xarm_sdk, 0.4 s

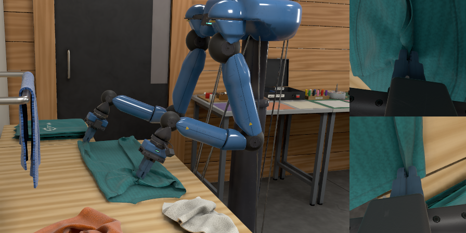R 588 -231 826, 47 8 -88, 85 21 48, 5. L 368 227 830, 47 8 -88, -85 -21 -48, 5. Base. Camera 491 1613 1384, -17 -96 -23, -99 16 4
right.set_servo_cartesian([587.7, -231.4, 826.0, 151.5, 1.7, 102.6])
right.set_gripper_position(42)
left.set_servo_cartesian([367.8, 226.9, 830.0, -151.6, -1.6, -77.1])
left.set_gripper_position(44)
base.move(0.0, 0.0, 0.0)

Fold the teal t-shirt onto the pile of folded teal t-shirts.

right.set_servo_cartesian([571.3, -236.2, 827.1, 151.5, 1.7, 102.6])
right.set_gripper_position(0)
left.set_servo_cartesian([344.3, 221.8, 832.2, -151.6, -1.6, -77.1])
left.set_gripper_position(60)
